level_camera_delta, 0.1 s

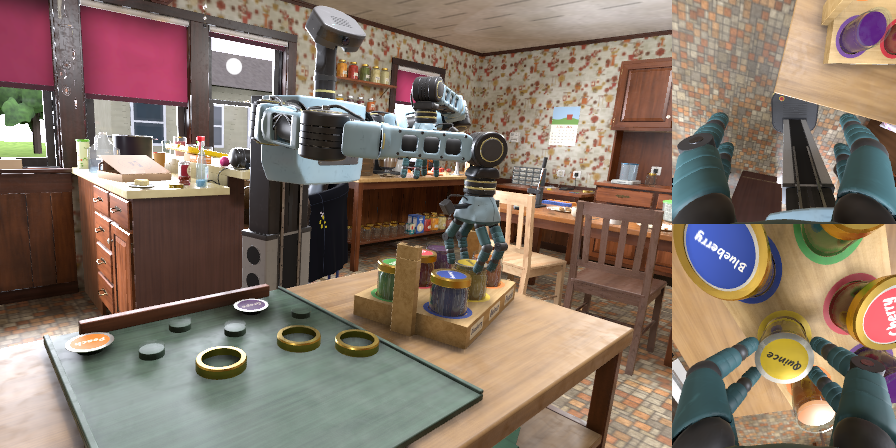R 282 227 853, 0 100 0, -49 0 87, 53, tips 19 -34 131, 19 35 131, -19 35 131, -19 -34 131. L 237 81 1222, 0 100 0, -58 0 -81, 112, tips 19 66 131, 19 -66 131, -19 -66 131, -19 66 131. Base. Camera 340, 1 19 98, 100 -5 0

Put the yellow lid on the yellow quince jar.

R500500500500500500501t500499500i500501500m500501500r500499500 L500500500
